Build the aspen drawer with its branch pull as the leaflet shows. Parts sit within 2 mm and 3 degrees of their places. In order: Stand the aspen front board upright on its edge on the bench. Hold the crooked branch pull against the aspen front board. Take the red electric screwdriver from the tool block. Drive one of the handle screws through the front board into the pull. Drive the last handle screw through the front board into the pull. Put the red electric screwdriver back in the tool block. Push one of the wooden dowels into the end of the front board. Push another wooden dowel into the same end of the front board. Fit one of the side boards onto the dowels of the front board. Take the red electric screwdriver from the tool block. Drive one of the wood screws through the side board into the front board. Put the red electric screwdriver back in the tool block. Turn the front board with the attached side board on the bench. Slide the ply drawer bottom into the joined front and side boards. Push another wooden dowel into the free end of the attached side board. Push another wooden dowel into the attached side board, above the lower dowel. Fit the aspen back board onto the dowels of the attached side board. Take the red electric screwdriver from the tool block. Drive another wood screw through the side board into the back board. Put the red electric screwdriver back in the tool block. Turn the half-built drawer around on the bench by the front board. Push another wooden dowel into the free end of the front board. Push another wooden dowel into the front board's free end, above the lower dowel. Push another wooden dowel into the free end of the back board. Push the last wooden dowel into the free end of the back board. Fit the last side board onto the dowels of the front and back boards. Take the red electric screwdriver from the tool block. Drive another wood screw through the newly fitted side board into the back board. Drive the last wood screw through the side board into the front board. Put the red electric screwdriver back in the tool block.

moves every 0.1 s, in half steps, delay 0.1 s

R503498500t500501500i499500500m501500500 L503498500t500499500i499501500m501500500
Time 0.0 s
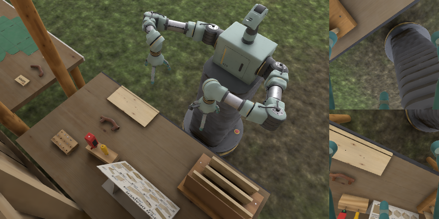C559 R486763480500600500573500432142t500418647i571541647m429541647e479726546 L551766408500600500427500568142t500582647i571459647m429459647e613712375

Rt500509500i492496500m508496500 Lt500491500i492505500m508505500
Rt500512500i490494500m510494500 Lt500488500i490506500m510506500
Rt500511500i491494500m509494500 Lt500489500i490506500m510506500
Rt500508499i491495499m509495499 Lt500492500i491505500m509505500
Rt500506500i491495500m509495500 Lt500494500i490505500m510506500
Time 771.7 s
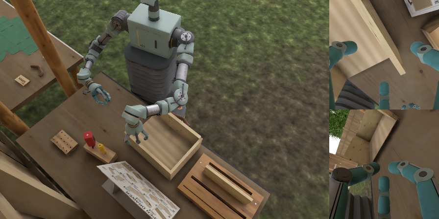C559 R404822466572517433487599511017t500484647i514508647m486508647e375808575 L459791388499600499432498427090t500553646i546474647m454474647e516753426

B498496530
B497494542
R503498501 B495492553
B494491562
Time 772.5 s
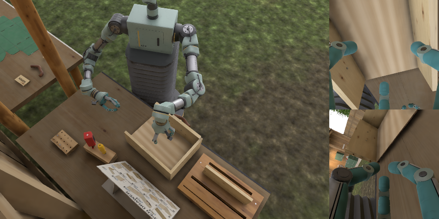C559 R424822453587517453485599507017t500484647i514508647m486508647e368808551 L498790391499600498453498412090t500553646i546474647m454474647e542753443

B494487586
B493488585
B493488582
B494489578
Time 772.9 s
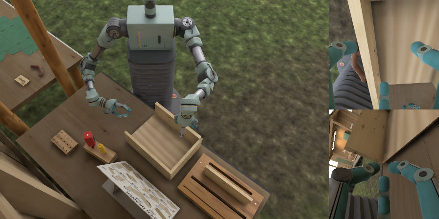C559 R444822445595517475484599504017t500484647i514508647m486508647e367808527 L530791402500600498475498403090t500553646i546474647m454474647e561753463

B495489571
B495491563
B495492554
B496494543
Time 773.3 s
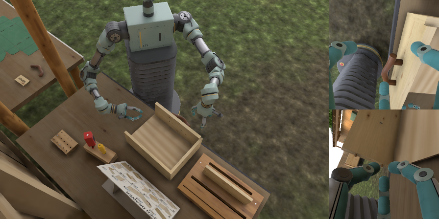C559 R462822443598517495483599500017t500484647i514508647m486508647e370808507 L555791418500600498495498400090t500553646i546474647m454474647e573754484

B498496531
B499497519
hold
hold
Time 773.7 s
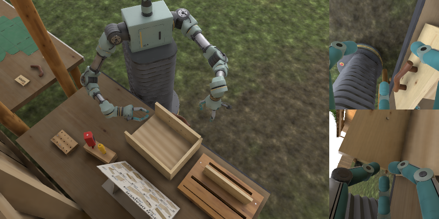C559 R471822443598517504483599499017t500484647i514508647m486508647e373808498 L566790427500600498504498400090t500553646i546474647m454474647e578754494

hold
hold
hold
R484496496497498507500
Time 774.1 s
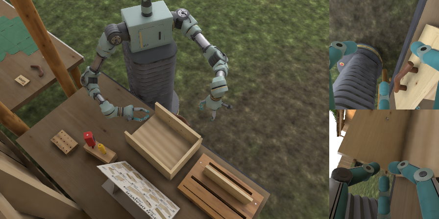C559 R471822443598517505483599499017t500484647i514508647m486508647e373808498 L566791427500600498504498400090t500553646i546474647m454474647e578753495

R463496490492496514500
R429494478485492529500
R401492469481488540500
R376490462477486549500
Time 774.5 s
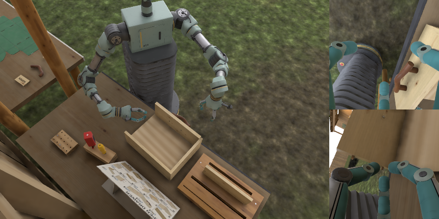C559 R465823441597525506475597494017t500484647i514508647m486508647e370805496 L566791427500600498504498400090t500553646i546474647m454474647e578753495

R362490457475484555500e428392453
R355490454474484557500e435394458
R353490453476484557500e446398462
R353490453479484556500e456404464 L500498504
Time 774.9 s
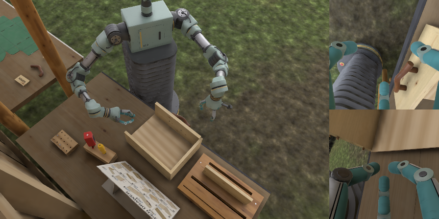C559 R445822434586551508452585480017t500484647i514508647m486508647e359789490 L566791427500600498504498400090t500553646i546474647m454474647e578753495

R353488453479482554500e465412468
R353488453482482553500
R352488455483480551500
R354486456483480549500
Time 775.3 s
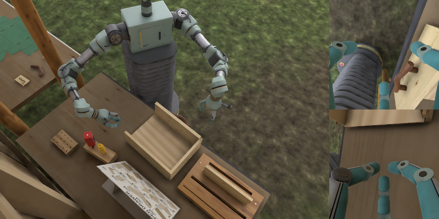C559 R423822427568573509433566467017t500484647i514508647m486508647e352775485 L566791427500600498504498400090t500553646i546474647m454474647e578754495

R354486457484480547500
R354484457485480546500
R353484459485482546500
R353484459486482544500e504478482
